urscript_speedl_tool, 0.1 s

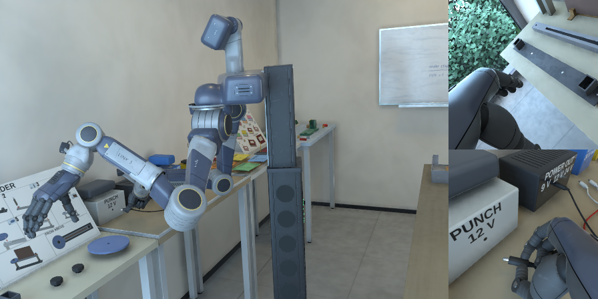R -434 571 1671, -54 84 4, 7 0 100, 1, tips 18 34 106, 19 57 108, 7 45 65, -10 42 59, -22 41 53. L -454 368 1016, -7 100 1, 70 4 71, 96, tips 15 12 123, 21 -106 124, 4 -106 125, -13 -107 122, -28 -104 102. Base. Camera 610, -1 20 98, 100 7 0

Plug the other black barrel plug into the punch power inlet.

speedl(in_tool([0.040, -0.009, -0.001, -0.58, -0.01, 0.86]), a=5) # right
rq_move(255) # right
set_thumb([0.000, 0.000, 0.000]) # right
set_index([0.005, -0.012, 0.005]) # right
set_middle([0.000, 0.000, 0.000]) # right
set_ring([0.000, 0.000, 0.000]) # right
set_little([0.000, 0.000, 0.000]) # right
speedl(in_tool([0.000, 0.000, 0.000, 0.00, 0.00, 0.00]), a=5) # left
rq_move(0) # left
set_thumb([0.000, 0.000, 0.000]) # left
set_index([0.000, 0.000, 0.000]) # left
set_middle([0.000, 0.000, 0.000]) # left
set_ring([0.000, 0.000, 0.000]) # left
set_little([0.000, 0.000, 0.000]) # left
set_base([0.000, 0.000, 0.00])
